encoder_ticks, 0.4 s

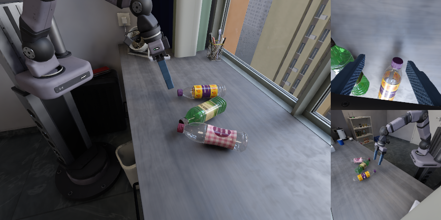R joints -18 25 87 3 48 -22, 570 182 873, 30 14 -94, -61 79 -8, 82. Torso joints 646. Camera 860 -346 1219, -38 67 -64, 86 50 1
1838,2335,3040,2082,2599,1801,82,646

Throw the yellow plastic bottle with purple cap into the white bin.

1804,2479,2797,2126,2645,1855,82,646
